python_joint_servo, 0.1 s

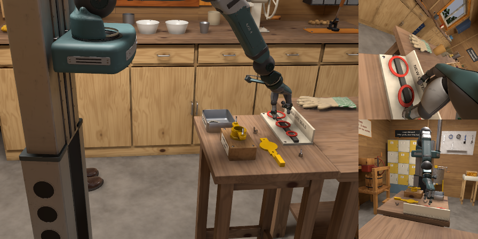R joints -24 79 66 -3 -17, 687 289 70, 11 -15 -98, 79 62 0, 44, tips 15 6 125, 15 87 125, 6 44 74. Torso joints 857. Base. Camera 309 -1074 667, -1 91 -42, 100 2 3
arm.servo_j([-0.425, 1.385, 1.144, -0.053, -0.301])
arm.gripper.move(0.044)
arm.move_thumb(0.015, 0.006, 0.125)
arm.move_index(0.015, 0.087, 0.125)
arm.move_middle(0.006, 0.044, 0.074)
torso.move(0.857)
base.move(0.000, 0.000, 0.000)

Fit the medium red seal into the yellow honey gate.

arm.servo_j([-0.424, 1.450, 1.064, -0.036, -0.302])
arm.move_index(0.015, 0.087, 0.126)
